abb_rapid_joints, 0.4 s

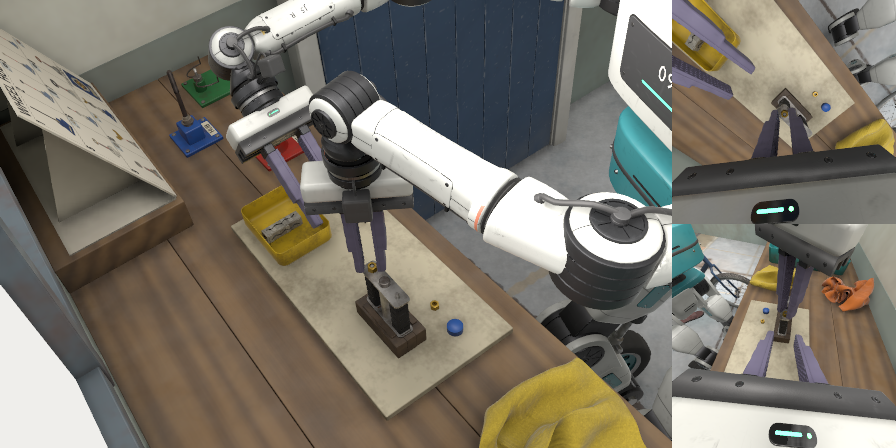R joints 95 30 -101 47 -29 90 -94, 555 -123 154, -25 75 -62, 95 33 0, 36. L joints 98 -2 -85 57 -86 98 -48, 524 -33 134, 0 0 -100, -95 31 0, 17. Torso joints 302. Camera 635 570 876, -8 -67 -73, -95 27 -14
T_ROB_R: MoveAbsJ [95.1,30.2,-101.1,47.1,-29.0,90.1,-94.4], vmax, fine, tool0;
T_ROB_R: g_MoveTo 36.1;
T_ROB_L: MoveAbsJ [97.7,-1.6,-85.2,57.3,-86.0,98.1,-48.3], vmax, fine, tool0;
T_ROB_L: g_MoveTo 17.1;
Set_torso [301.6];

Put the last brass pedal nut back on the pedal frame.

T_ROB_L: MoveAbsJ [97.0,-1.4,-85.5,57.7,-86.3,97.5,-45.8], vmax, fine, tool0;
